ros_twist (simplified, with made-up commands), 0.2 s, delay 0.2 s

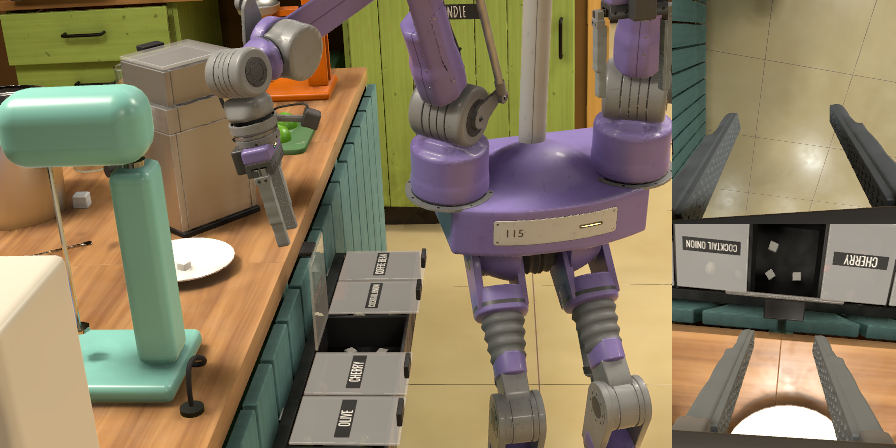R 376 -514 953, 5 18 -98, 97 -26 0, 52. L 413 -15 1123, 0 0 -100, 0 100 0, 80. Camera 1873 -580 1571, -92 9 -38, 12 99 -8

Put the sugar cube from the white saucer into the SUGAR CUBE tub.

right_twist: {linear: {x: -0.034, y: -0.225, z: -0.003}, angular: {x: -0.25, y: 0.07, z: 0.00}}
right_gripper: {position: 0.038}
left_twist: {linear: {x: 0.000, y: 0.000, z: 0.000}, angular: {x: 0.00, y: 0.00, z: 0.00}}
left_gripper: {position: 0.080}
